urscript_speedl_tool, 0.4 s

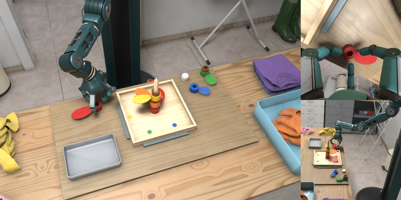R -200 918 701, -2 99 -14, -87 -9 -48, 48, tips 0 -33 137, 28 16 137, -28 16 137. Camera 966, 2 78 62, 100 -3 0

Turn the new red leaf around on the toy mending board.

speedl(in_tool([-0.007, -0.006, 0.058, 0.00, 0.00, 0.00]), a=5)
rq_move(172)
set_thumb([0.000, 0.000, 0.000])
set_index([0.000, 0.000, 0.000])
set_middle([0.000, 0.000, 0.000])
